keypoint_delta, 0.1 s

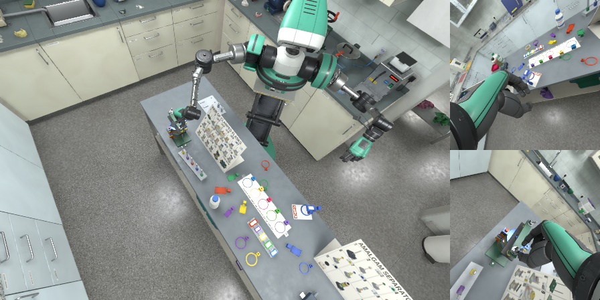R -151 996 672, 1 100 1, -66 0 75, 7, tips 14 30 124, 16 60 125, 7 44 72, -10 41 64, -22 39 58. L 712 893 459, 0 100 0, 62 0 78, 18, tips 15 -31 124, 23 -64 125, 6 -63 125, -10 -40 66, -22 -39 59. Base. Camera 1214, 9 88 46, 99 -10 0

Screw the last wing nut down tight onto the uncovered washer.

R500495500502501509498501490t501501500i500502501m500500500r500500500l500500501 L500500500t500501500i500500500m500500500r500500500l500500500
